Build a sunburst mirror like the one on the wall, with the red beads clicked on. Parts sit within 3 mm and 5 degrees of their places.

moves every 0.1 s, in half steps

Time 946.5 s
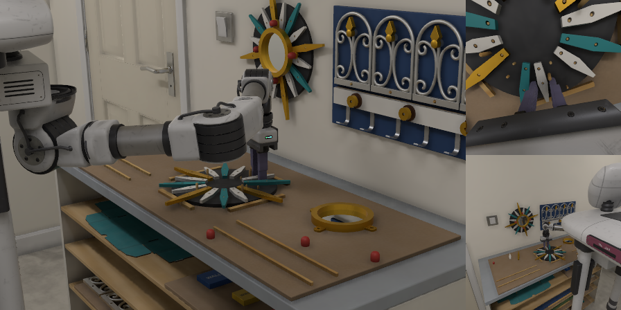C517 R512643650501600500462501592025e491592563

R499470502
R492458514500502500500
R484452530500502500506
R470458557500504500500
R461466579500506500500
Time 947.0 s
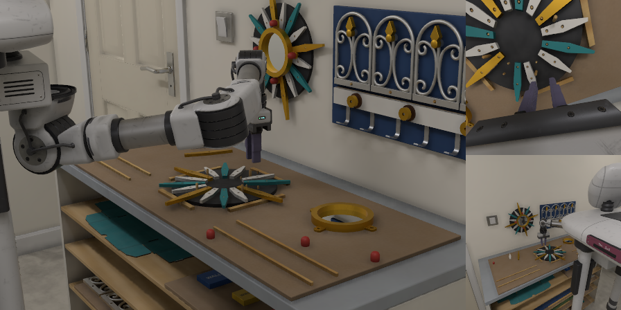C517 R508632659501600500464500593025e492586569

R451476590500508500500
R451484592500508500500
R451492592500508500500
R452496594500508500500
R452500594502508501500
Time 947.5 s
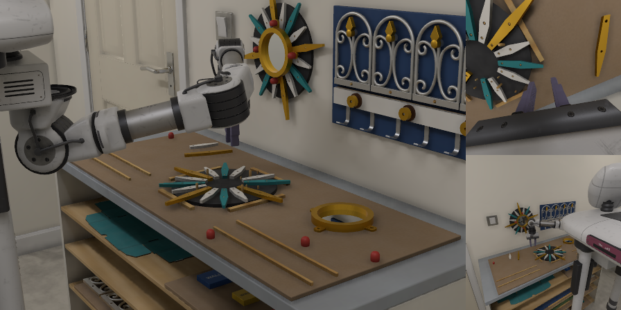C517 R495629683501600499471501596031e493582592

R452504594502506501500
R452508593500506500500
R452514593500508500500
R454522589502508501500
R459528578502506501500
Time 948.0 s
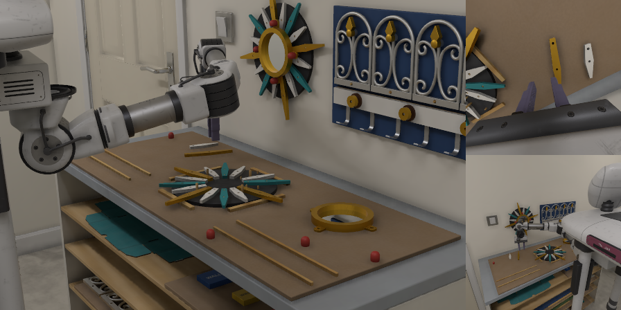C517 R483633707500600500477500597031e488583616

R471528555
R484526530500502500500
R494516513
hold
hold
hold
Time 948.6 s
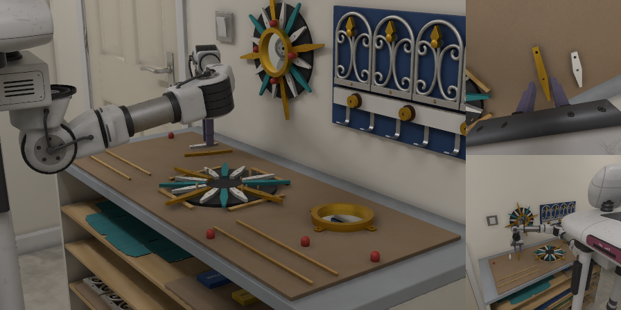C517 R480637714500600500479500598031e485585624

hold
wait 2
R500518500501500498500
R502536501
R504540500499500497500
R504532500
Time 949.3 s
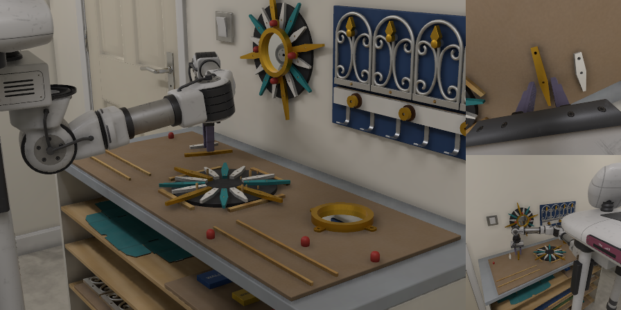C517 R481643714501600500478500598031e486588624

R500518500
hold
hold
R500500500500500500469
hold
hold
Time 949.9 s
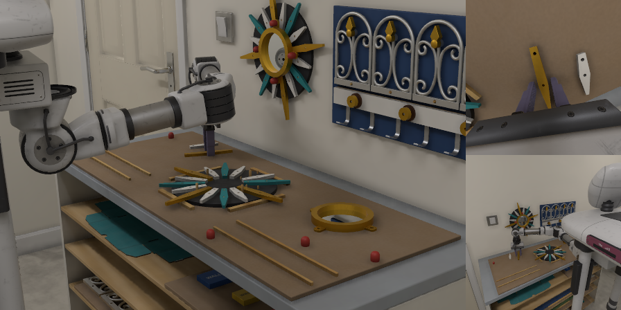C517 R481645714501600500478501598024e486589624

hold
hold
hold
R500496500
R501484498
R503468493500498500500
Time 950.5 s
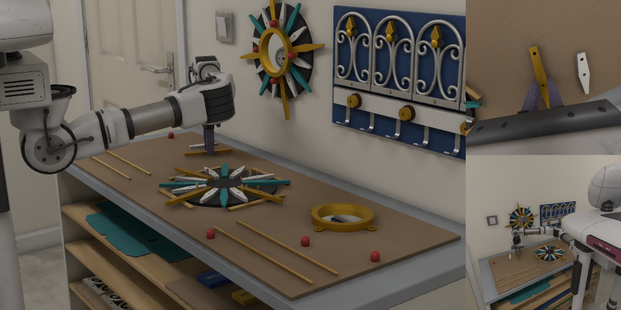C517 R481644713501600500478501598018e486588624

R518452469500490500500
R537444442500482500500
R551452420499476502500
R556468409499472502500
R558482403499470502500
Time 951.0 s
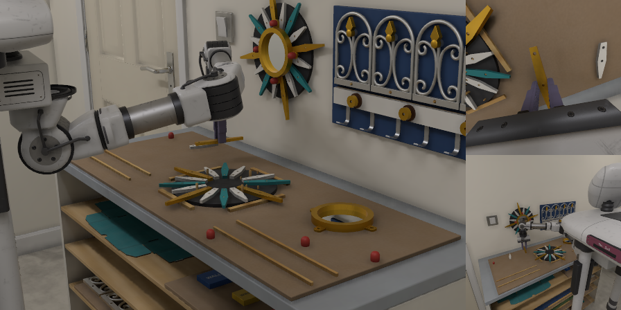C517 R490632698501600500462500593018e490583608

R561488402500468500500
R562496400500468500500
R561504402500468500500
R560514404498470499500
R555520411498472499500
